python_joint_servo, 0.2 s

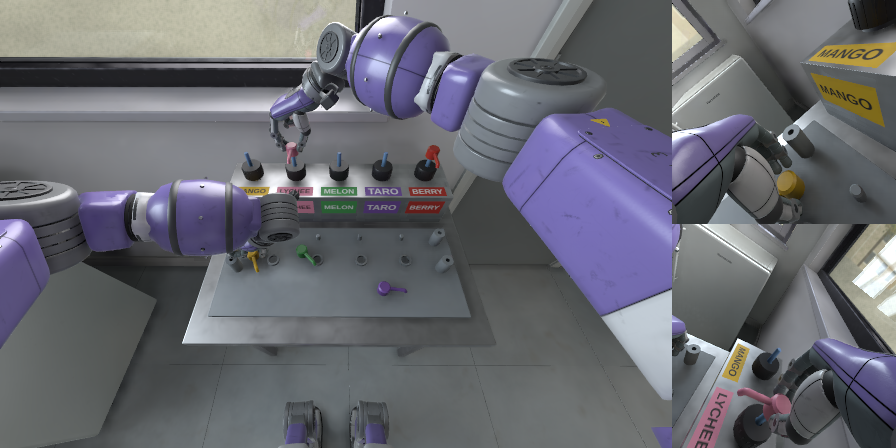R joints 111 3 -92 44 115 -54 -45, 624 103 200, 2 6 -100, 23 97 6, 19, tips 15 30 124, 24 64 125, 7 64 125, -10 43 56. L joints 92 36 -102 106 47 -108 156, 433 209 31, 1 5 -100, -18 -98 -5, 38, tips 15 -20 125, 23 -73 125, 6 -73 125, -10 -40 66. Torso joints 435. Base. Head 0 55. Camera 156 0 547, 57 0 -82, 0 -100 0
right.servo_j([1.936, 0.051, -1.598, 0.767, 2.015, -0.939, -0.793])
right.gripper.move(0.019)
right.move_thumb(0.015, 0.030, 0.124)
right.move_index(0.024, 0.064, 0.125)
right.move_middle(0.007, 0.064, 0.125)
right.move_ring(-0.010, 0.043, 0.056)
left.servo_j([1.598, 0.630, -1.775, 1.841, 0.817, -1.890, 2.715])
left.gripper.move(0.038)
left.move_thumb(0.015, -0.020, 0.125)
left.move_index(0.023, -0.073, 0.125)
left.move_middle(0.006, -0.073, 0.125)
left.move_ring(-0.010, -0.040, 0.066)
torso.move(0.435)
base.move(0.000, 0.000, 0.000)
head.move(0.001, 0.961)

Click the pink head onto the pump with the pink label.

right.servo_j([1.923, 0.048, -1.602, 0.758, 2.008, -0.936, -0.802])
right.gripper.move(0.005)
right.move_thumb(0.018, 0.058, 0.112)
right.move_index(0.021, 0.049, 0.120)
right.move_middle(0.006, 0.049, 0.119)
left.servo_j([1.600, 0.630, -1.774, 1.840, 0.818, -1.889, 2.712])
left.gripper.move(0.037)
left.move_thumb(0.015, -0.021, 0.124)
left.move_middle(0.006, -0.073, 0.126)
head.move(-0.001, 0.960)
